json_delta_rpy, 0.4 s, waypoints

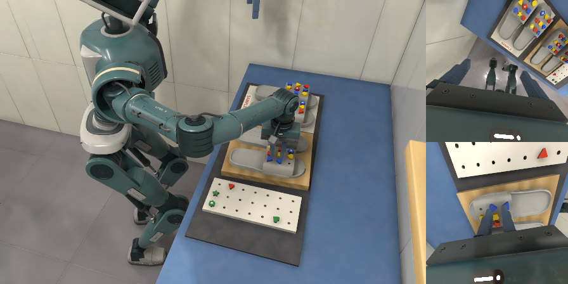R 502 -305 121, 0 0 -100, -96 27 0, 20. L 485 168 384, 0 0 -100, 0 -100 0, 110. Base. Camera 242 -1096 971, 5 71 -70, 100 -9 -1

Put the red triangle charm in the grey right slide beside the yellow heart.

{"right": {"position": {"x": -131.6, "y": -37.0, "z": -41.8}, "rotation": {"roll": 0.0, "pitch": 0.3, "yaw": 19.8}, "grip": 0.21}, "left": {"position": {"x": 0.4, "y": 0.0, "z": -0.7}}, "base": {"forward": 0.0, "left": -0.1, "turn_left": 0.0}}
